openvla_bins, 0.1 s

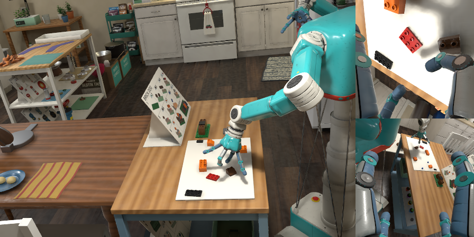R 578 -443 1802, -42 81 -40, -66 3 75, 126, tips 0 -73 123, 72 0 123, 0 72 123, -72 0 123. L 180 181 1447, -29 91 30, 54 -11 84, 43, tips 0 28 111, 92 0 112, 0 -28 111, -93 0 112. Base. Camera 912, -14 -88 -45

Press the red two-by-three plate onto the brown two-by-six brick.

128 128 128 128 128 128 255 128 128 128 128 128 128 128 128 128 128 128 128 128 128 128 128 128 128 88 128 128 128 128 128 128 128 128 128 128 128 128 128 128 128
